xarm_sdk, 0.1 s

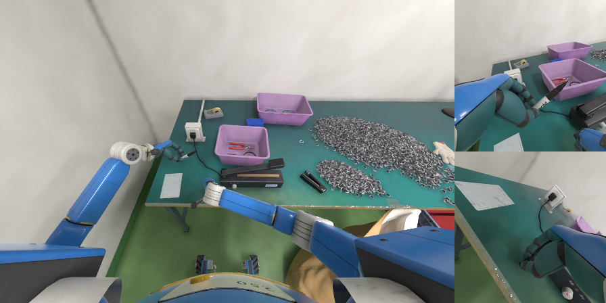R 478 90 37, 0 0 -100, 97 26 0, 5, tips 16 37 123, 22 55 125, 3 58 125. L 561 210 222, 0 -57 -82, -100 0 1, 6, tips 16 -38 122, 21 -58 124, 4 -59 124. Base. Head 0 49. Camera 131 2 755, 66 0 -75, 0 -100 0
right.set_servo_cartesian([478.0, 89.9, 37.3, 179.8, 0.1, 105.1])
right.set_gripper_position(45)
right.move_thumb(15.6, 36.7, 123.4)
right.move_index(21.7, 55.0, 125.0)
right.move_middle(3.3, 58.3, 125.1)
left.set_servo_cartesian([560.6, 210.2, 222.4, 179.6, -35.0, -89.8])
left.set_gripper_position(52)
left.move_thumb(15.7, -37.9, 122.4)
left.move_index(21.1, -58.4, 124.0)
left.move_middle(4.2, -59.1, 124.0)
base.move(0.0, 0.0, 0.0)
head.move(0.1, 48.7)

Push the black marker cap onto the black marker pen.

right.set_servo_cartesian([478.3, 90.3, 48.7, 179.8, 0.1, 105.1])
right.set_gripper_position(0)
right.move_thumb(17.4, 56.5, 115.5)
right.move_index(20.1, 41.8, 119.5)
right.move_middle(4.2, 49.3, 121.1)
left.set_servo_cartesian([560.6, 210.3, 222.4, 179.6, -35.0, -89.8])
left.set_gripper_position(0)
left.move_thumb(18.4, -68.9, 105.5)
left.move_index(19.7, -35.1, 112.1)
left.move_middle(4.9, -48.0, 118.6)
base.move(-0.1, 0.0, 0.0)
